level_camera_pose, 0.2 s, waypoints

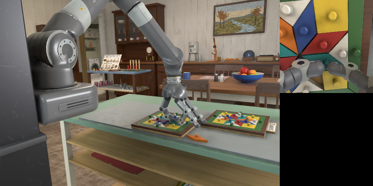R 146 318 921, 2 100 -2, 73 -3 -68, 4, tips 0 -16 158, 30 125 157, 0 12 160, -30 125 156. Base. Camera 357, -1 19 98, 100 4 0
R537579480502600498573497432004t500500500i500500500m500500500r500500500 B500500500

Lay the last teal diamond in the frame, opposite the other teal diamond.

R537579480501600497574497433015t500494500i500501499m500507500r500500501 B499500500
